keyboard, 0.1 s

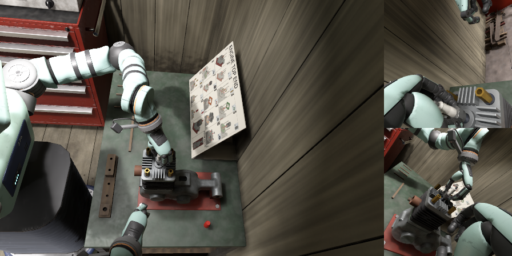R -40 715 146, 7 98 20, 34 -21 91, 14, tips 14 20 91, 14 58 92, 6 36 62. L 1 730 333, 1 100 -1, -73 1 69, 14, tips 13 -25 104, 20 -52 106, 6 -50 105. Base. Camera 1797, 11 85 52, 99 -13 0

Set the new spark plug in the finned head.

R> x1 L> f2 s1 x14
